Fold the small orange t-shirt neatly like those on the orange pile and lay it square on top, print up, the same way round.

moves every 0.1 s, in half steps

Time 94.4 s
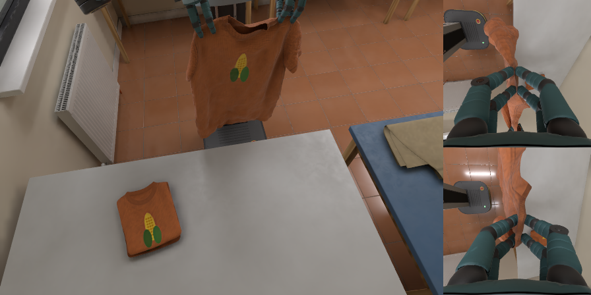C557 R481610421523596482510480403000t519499631i519515630m481512631r481497631e400590443 L539610429483596478517480403000t519504632i519489632m481492632r481507632e610562487

hold
hold
hold
hold
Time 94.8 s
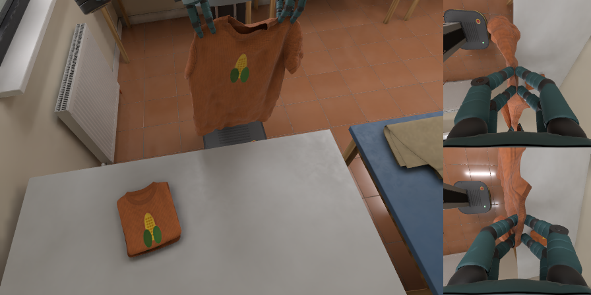C557 R481610421523596482510480403000t519499631i519515630m481512631r481497631e400590443 L539610429483596478517480403000t519504632i519489632m481492632r481507632e610562487

hold
hold
hold
hold
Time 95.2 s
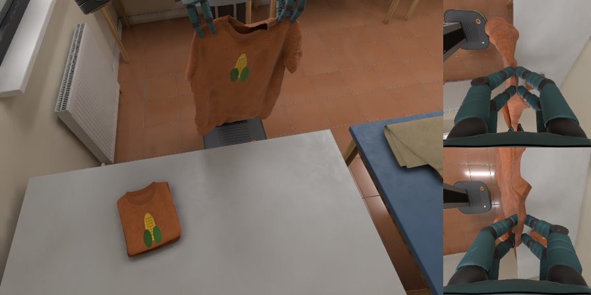C557 R481610421523596482510480403000t519499631i519515630m481512631r481497631e400590443 L539610429483596478517480403000t519504632i519489632m481492632r481507632e610562487

hold
hold
hold
hold
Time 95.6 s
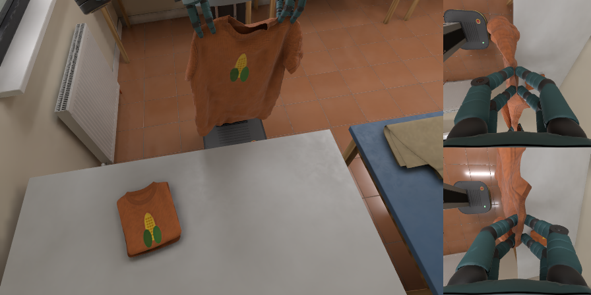C557 R481610421523596482510480403000t519499631i519515630m481512631r481497631e400590443 L539610429483596478517480403000t519504632i519489632m481492632r481507632e610562487

hold
hold
hold
hold
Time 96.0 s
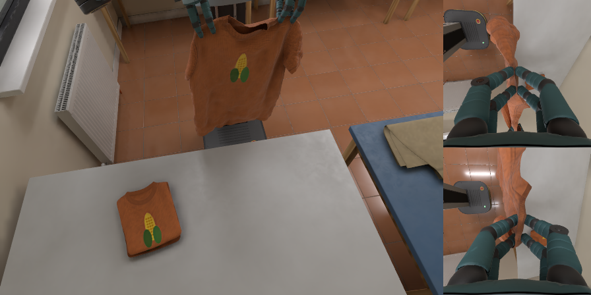C557 R481610421523596482510480403000t519499631i519515630m481512631r481497631e400590443 L539610429483596478517480403000t519504632i519489632m481492632r481507632e610562487

hold
hold
hold
hold
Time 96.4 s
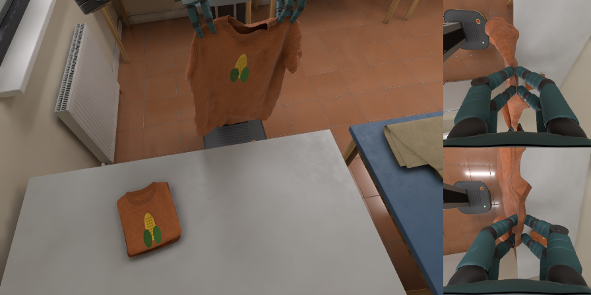C557 R481610421523596482510480403000t519499631i519515630m481512631r481497631e400590443 L539610429483596478517480403000t519504632i519489632m481492632r481507632e610562487

hold
hold
hold
hold
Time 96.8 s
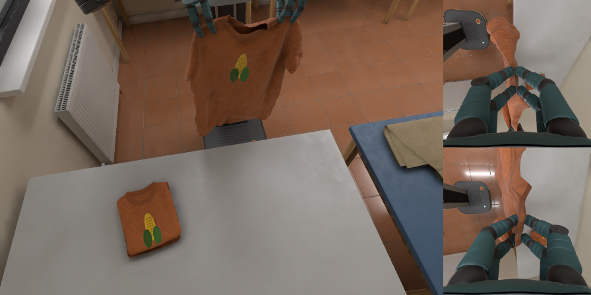C557 R481610421523596482510480403000t519499631i519515630m481512631r481497631e400590443 L539610429483596478517480403000t519504632i519489632m481492632r481507632e610562487

hold
hold
hold
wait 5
R499506504 L499504504
